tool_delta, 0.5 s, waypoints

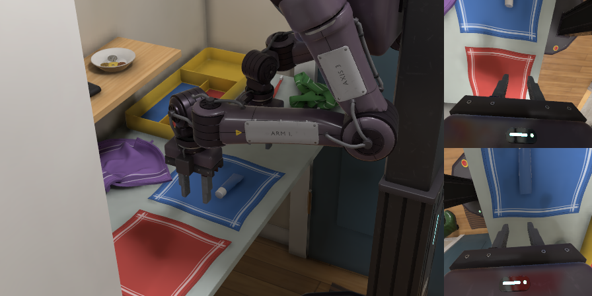R 64 919 1407, 0 100 0, -88 0 48, 40. L -82 853 1113, 0 100 0, 88 0 -48, 40. Base. Camera 995, -2 55 83, 100 3 0

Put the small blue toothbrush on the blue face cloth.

R323463507500500500500 L500500500500500500500 B500500500
